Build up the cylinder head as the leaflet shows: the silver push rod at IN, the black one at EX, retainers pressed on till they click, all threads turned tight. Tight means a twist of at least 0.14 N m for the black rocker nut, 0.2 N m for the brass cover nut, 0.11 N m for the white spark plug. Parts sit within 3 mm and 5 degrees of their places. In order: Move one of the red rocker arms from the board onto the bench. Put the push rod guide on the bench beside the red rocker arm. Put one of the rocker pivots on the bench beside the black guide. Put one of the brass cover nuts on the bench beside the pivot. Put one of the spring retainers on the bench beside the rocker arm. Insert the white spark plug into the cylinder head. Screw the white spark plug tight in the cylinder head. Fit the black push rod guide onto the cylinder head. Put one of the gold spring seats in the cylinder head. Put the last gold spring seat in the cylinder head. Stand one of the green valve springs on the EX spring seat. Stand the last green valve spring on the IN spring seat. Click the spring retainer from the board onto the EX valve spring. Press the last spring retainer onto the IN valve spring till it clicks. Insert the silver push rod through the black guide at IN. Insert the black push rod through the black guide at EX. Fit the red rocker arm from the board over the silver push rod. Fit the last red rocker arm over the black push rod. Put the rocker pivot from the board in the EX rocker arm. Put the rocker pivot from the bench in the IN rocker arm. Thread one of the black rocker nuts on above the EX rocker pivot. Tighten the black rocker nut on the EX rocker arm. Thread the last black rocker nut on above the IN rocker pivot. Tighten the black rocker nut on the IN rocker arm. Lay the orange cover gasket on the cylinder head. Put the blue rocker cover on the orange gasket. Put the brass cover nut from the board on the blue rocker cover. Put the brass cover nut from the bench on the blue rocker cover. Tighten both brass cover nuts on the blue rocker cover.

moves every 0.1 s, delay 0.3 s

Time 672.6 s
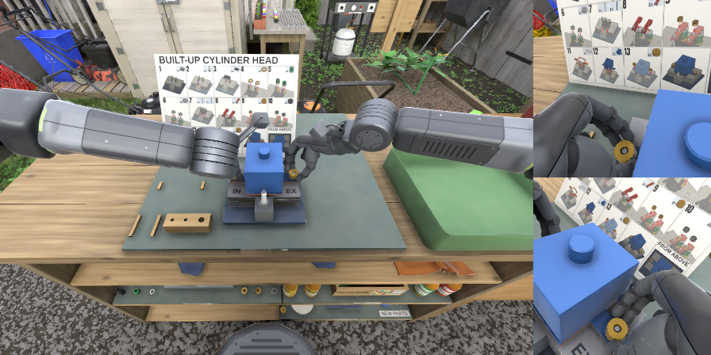C547 R517601346469594485457501590025t514529624i524569625m507568625r490540566l479539560e609548298 L478601346527594522563500423022t516470624i524435626m506430625r490460566l479461559e406538309 E500545

R499501500500529499500t503525489i499487496m499487495r500500497l501500497 L498501503499529500500t504470487i497518494m499514495
R497501500500537500500t504527488i498487496m499486495l501501497 L497501504499538499500r500500497l501500497e460497472
R497500501501542500500t506527489i498486496m500486495r500500497 L497501504500542499500t501471487i497518493r500500497e459498469
R497500501501543500500m500485494r500500497l500500498 L498501504500543499500m500509497r500500497l501499498e468497472
R498500502500541500500t511526489m499484493r500500497l500500498 L499501504500541500500t495472487m501507498r500500497l500500498e476494477
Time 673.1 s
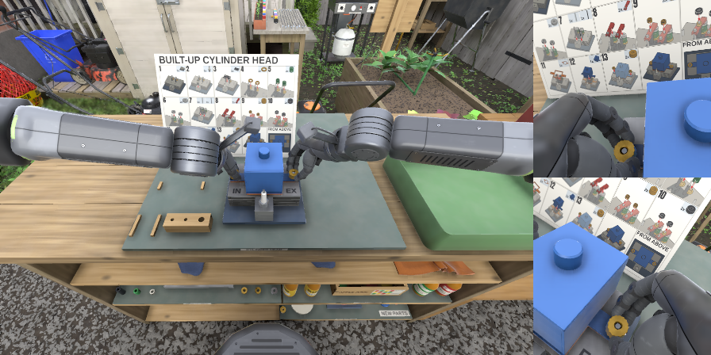C547 R517601345466594497494501600017t511535622i524567625m506566624r490540563l479539557e607548300 L478601346532594509529499404015t520467624i524437625m505436623r490460563l479461557e395539303 E500545

R499501501500536500500t514526489m498483492r500500497l500500498 L500500503500536499500t492473488i497519493m501504500r500500497l500500498e486489483
R499501501500531499500e469491517 L500499503500531499500t489473488l500500498
R498501502500519499500t517526489m500487494r500501497l500501498 L500498503500520499500t486474488r500499497l500499498
R497500503500508500500t517525490i497487496m500490496l500501498
R497500503 Lt485474488m502501501l500499499
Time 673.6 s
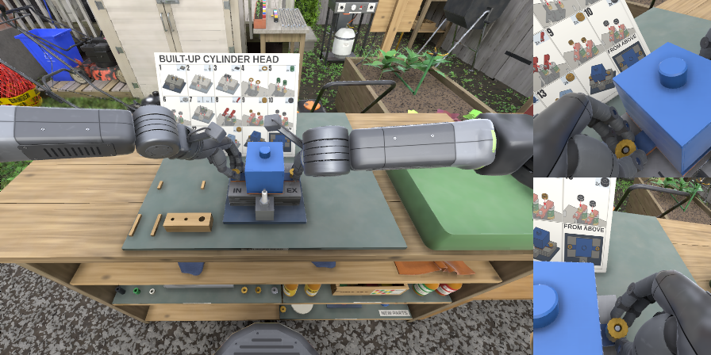C548 R517600345471594519554500584013t506536622i524565625m505563624r491540560l479540554e596547308 L478601346531594489468500405011t529465623i525437625m504440620r490460559l479461554e389537296 E500545

Rt519524490i497486495m500490495r499501499l500501499
Rt516519493i498489496m500492496 Lt484473487r499499499l500499499
R497501504500497500500t506507498i499495499m500497499r500501500
R497500505500495500500t499500500i501500500m499500500r501499501l500499501
R497500504500496500500t500499500i500501500m500502500 Lt483473487r500499499
Rt501499500i500502500m500503500
